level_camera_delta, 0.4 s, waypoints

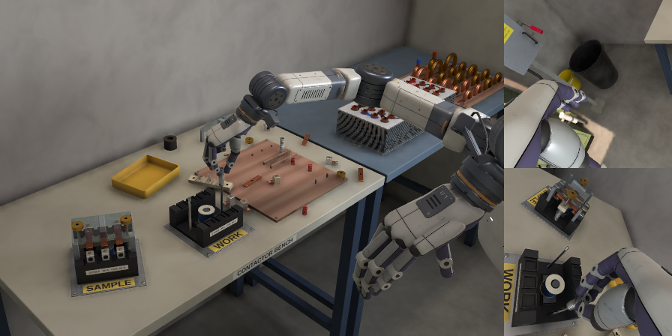R -50 763 1266, -4 100 0, -96 -3 -26, 5, tips 15 37 125, 24 56 125, 6 57 125, -10 42 58, -22 41 53. L 212 514 602, 0 100 0, 99 0 17, 96, tips 15 12 123, 21 -106 124, 4 -106 125, -13 -107 122, -28 -104 102. Base. Camera 904, 2 51 86, 100 -3 0

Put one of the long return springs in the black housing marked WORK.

R500544500500500500495t501507498i499496499m501497499r500500500l500500500 L500500500 B500500500
